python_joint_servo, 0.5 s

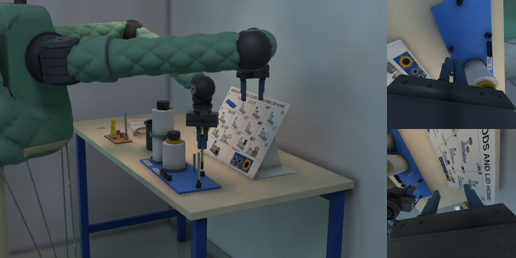R joints 98 52 -98 101 -86 87 -23, 801 -300 282, 0 0 -100, 95 -32 0, 58. L joints 93 2 -107 100 90 -73 -42, 602 -255 124, 0 0 -100, -66 75 0, 9. Torso joints 680. Base. Camera -720 -1828 697, 61 75 -24, 78 -63 0
right.servo_j([1.717, 0.904, -1.711, 1.760, -1.498, 1.526, -0.396])
right.gripper.move(0.058)
left.servo_j([1.626, 0.037, -1.871, 1.738, 1.567, -1.267, -0.728])
left.gripper.move(0.009)
torso.move(0.680)
base.move(0.000, 0.000, 0.000)

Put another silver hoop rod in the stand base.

left.servo_j([1.612, 0.031, -1.879, 1.727, 1.554, -1.261, -0.730])
left.gripper.move(0.000)
